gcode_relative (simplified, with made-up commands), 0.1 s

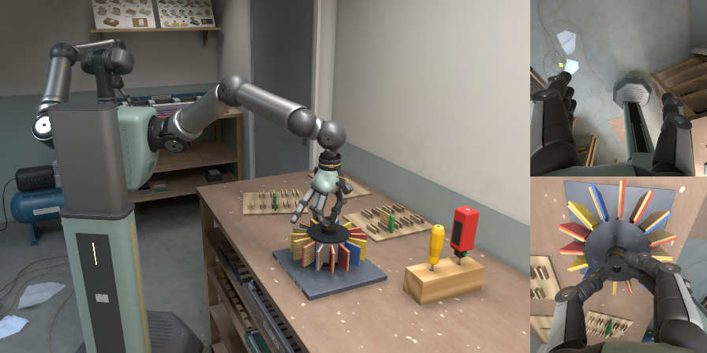R -285 -766 157, 1 1 -100, -60 80 0, 23, tips 0 -23 144, 23 16 145, 0 18 146, -23 94 136. L 606 235 277, 1 0 -100, 0 -100 0, 126, tips 0 76 145, 23 -74 147, 0 -74 147, -23 -74 147. Base. Camera -1366 -728 678, 93 11 -35, 12 -99 -1

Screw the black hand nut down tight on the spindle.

T1 G91 G1 X0.7 Y-1.3 Z-0.3 A0.1 B0.5 C-10.1 S7.8
T1 M100 (ring) 0.0 -1.7 0.5
